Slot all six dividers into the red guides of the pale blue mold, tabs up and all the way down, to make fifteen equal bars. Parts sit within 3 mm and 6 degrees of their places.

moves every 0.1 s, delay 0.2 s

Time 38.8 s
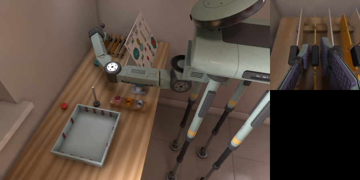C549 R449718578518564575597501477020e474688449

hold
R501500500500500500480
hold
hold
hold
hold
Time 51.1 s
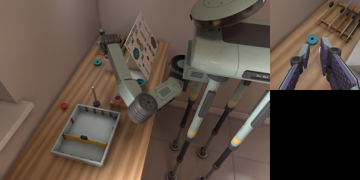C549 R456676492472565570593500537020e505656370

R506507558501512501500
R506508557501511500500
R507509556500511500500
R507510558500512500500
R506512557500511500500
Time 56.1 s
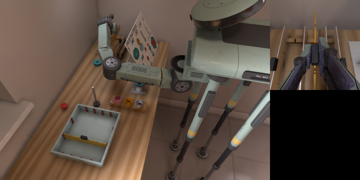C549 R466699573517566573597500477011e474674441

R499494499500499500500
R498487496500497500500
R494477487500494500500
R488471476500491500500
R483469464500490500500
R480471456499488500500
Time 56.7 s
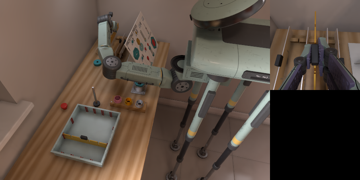C549 R464691568511566575599501485011e474668435

R479477452499488500500
R478479449500487500500
R479482447500488499500
R481484446499488499500
R482486445499488500500
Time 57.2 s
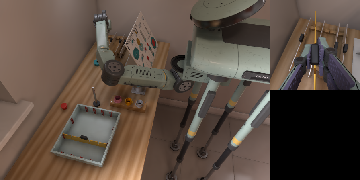C549 R453679543494566575600500507011e479658412

R483488445499487500500
R483489443499487500500
R485491443499487499500
R487492443500488499500
R488493442500488500500
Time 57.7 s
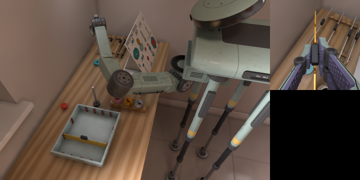C549 R444672514478567571595500530011e490653389

R489494442499488500500
R490495442499487499500
R492496441499487499500
R494497441499488500500
R495498440499487500500
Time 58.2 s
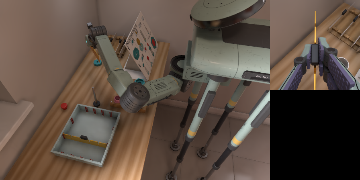C549 R439669484462567564586500551011e507652370

R496499441500487499500
R498501442500488499500
R499503441499488500500
R501504440499487500500
R503505440499487499500
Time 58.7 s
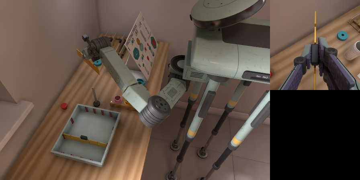C549 R437669453449567554573500569011e526655356

R504507442500487499500e541505484
R505509442500487499500
R507511443499487500500
R508514443499488500500
R509518445500488499500
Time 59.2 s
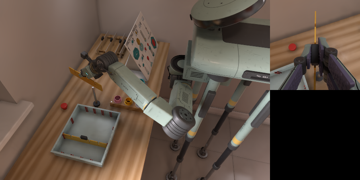C549 R440673423438568540555500584011e548658347

R510522445500487499500
R510528450499487499500
R510533455499487499500
R508538465500488500500
R506538475500490500500
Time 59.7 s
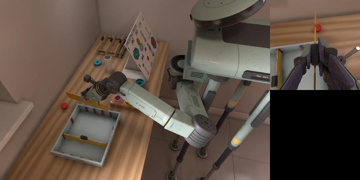C549 R445686396432569525535500594011e567666344

R503530488499493499500
R502519495499495499500
R501509499
hold
R500500500
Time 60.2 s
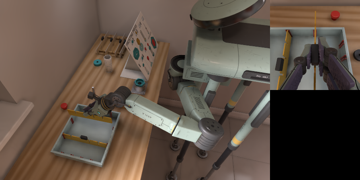C549 R447700389429569517523501597011e572669344

hold
R500501500
R500508500
R501516501
R501517501
R501514500
R500511499
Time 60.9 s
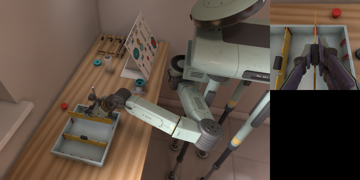C549 R447704389429569517523501597011e573672344

R499508500
R499506500
R499506500500499501500
R500507500501500502500
R500508501501500502500
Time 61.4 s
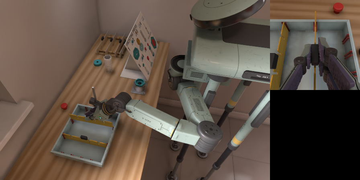C549 R446709389429569516523501597011e573674343

R500511500501500502500
R501512500500500502500
R500513500500500502500
R500513500
R500511500
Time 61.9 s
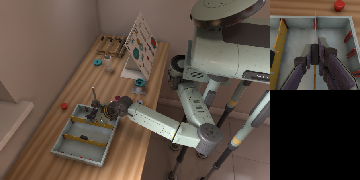C549 R447714389427566517523500597011e575680343

R500510500
R500508500e500502500
R500505500500500500510
R500503500500500500509
R500501500
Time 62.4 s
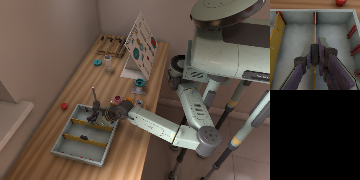C549 R447719389426565517523501597011e575682343

hold
hold
hold
hold
R500494500
R500485500
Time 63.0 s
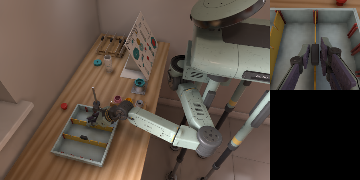C549 R447720389426565517523500597020e575682343

R500470501500501500500
R500458502500503500500
R500450510500510500500
R499449520500516500500
R498453534501519500500
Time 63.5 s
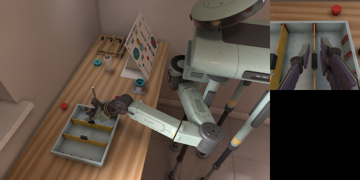C549 R447703390428566521528501596020e575674344

R498461544501519500500
R498469551500519500500
R497475553500518501500
R497479557501518501500
R498483557501516500500
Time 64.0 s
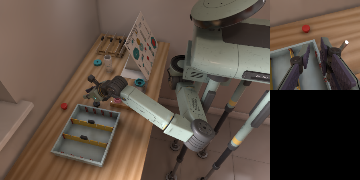C549 R446684413438566544558501581020e559670344

R498486558500516500500
R498489558500515500500
R498491559501515500500
R498493559501514500500
R498495558500514501500
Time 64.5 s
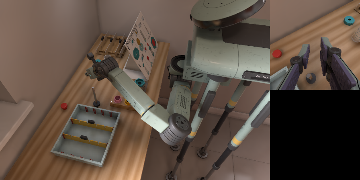C549 R445677443453566559579500562020e537665348

R498496559500514501500
R498497559501513500500
R498498560501513500500
R498500559501512501500
R498500558500511501500
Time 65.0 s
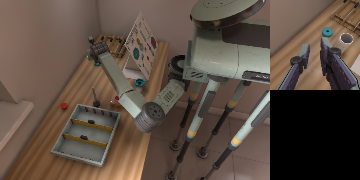C549 R444675474469565569591500541020e513662361

R498501558500511500500
R497503559501511500500
R497505559501511501500
R498505558501511501500
R498506558500510500500
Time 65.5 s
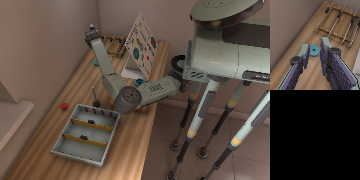C549 R443676504484565574598500521020e492661382

R497507557500509500500
R497508558501509501500
R497510557501509501500
R497512558501509500500
R497513558500509500500
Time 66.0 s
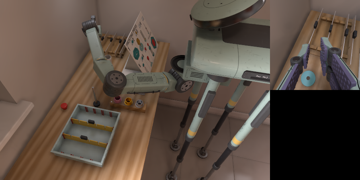C549 R442680534498565576600500503020e479664408

R497515556500508501500
R497518555501508501500
R497521553501508501500
R497525552501507500500
R497529545500506500500
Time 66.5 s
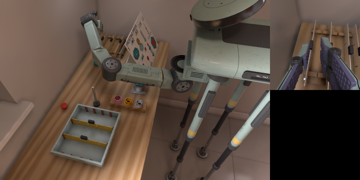C549 R441688564511565575599500486020e474670439

R497531535500505501500
R497527521500504501500
R497521509
R497510502501501500500
R499504500
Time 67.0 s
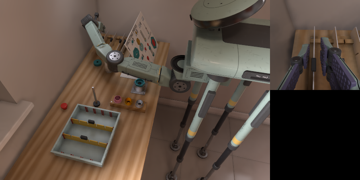C549 R440701580518565574597500477020e477678459

hold
hold
hold
hold
R499509499
R499518499500499501500
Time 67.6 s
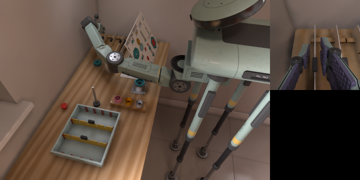C549 R440702580518564574597500476020e477679459

R500527499
R501528500
R500526500
R499521500
R500515499
